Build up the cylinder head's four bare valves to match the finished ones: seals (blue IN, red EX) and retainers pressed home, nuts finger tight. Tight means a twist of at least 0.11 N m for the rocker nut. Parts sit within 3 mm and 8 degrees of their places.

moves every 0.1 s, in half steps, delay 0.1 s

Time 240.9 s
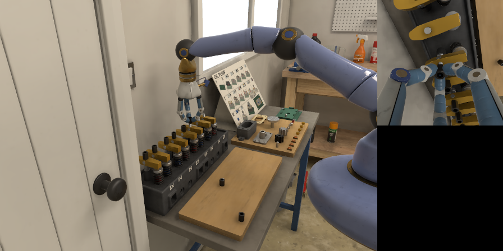C524 R498604499502600504520503402009t500487645i511506645m490505645e574534472

R500512500500506500500
R500506500500542502500
R500502502500582504500
R500502502499602506500
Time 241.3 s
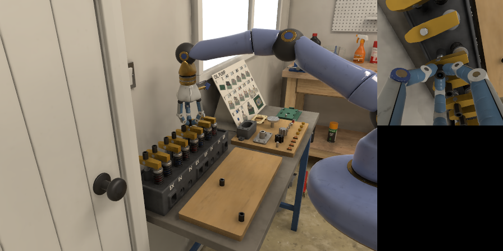C524 R498606499502600504508504400009t500487645i511506645m490506645e574534472

R500500502499604506500
R502500502498606504500
R502500502498606504500
R502500502498604504500e499492494
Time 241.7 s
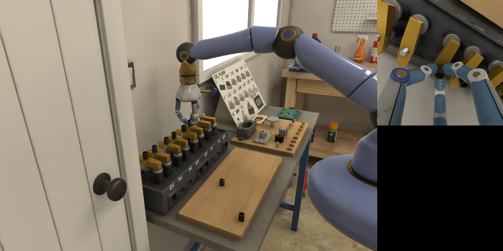C524 R498606499501600503437503422009t500487645i511506645m490506645e573532470

R502500502498604504500
R502498502498604502500
R502498502498604502500
R502498502498604502500
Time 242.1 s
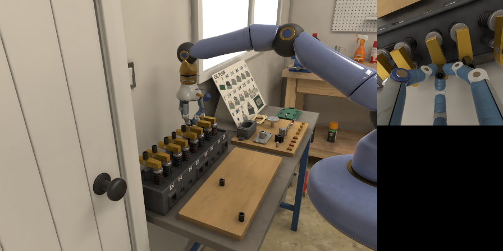C524 R498606500501600501401501488009t500487645i511507645m490506645e572531468

R502498502498598502500
R502498502500562502500
R502498502500522502500e504498504
hold
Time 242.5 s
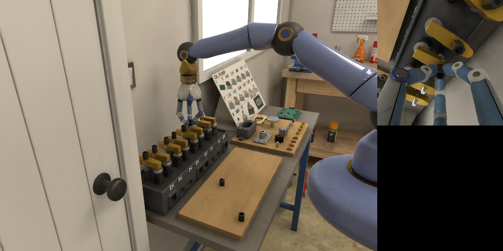C524 R498606500500600500414500551009t500487645i512506645m490506645e571529466

R502498502500500500500
hold
Rt500518489i476486482m522486483
Rt500507497i491495495m508495495
Rt500499500i500500501m499500500
Rt500499500i501500500m499500500
Rt500498500i501500500m499500500
